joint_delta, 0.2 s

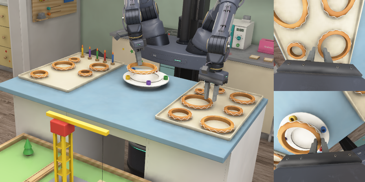R joints -23 43 -2 98 -10 50 75, 430 -30 86, -13 13 -98, -72 -69 1, 13. L joints 15 47 -6 71 -17 57 -20, 558 386 53, 0 0 -100, -18 -98 0, 27. Torso joints 461. Base. Camera 2039 865 704, -80 -45 -39, -50 86 5

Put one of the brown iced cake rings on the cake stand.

R486516501517493469505496 B500500500
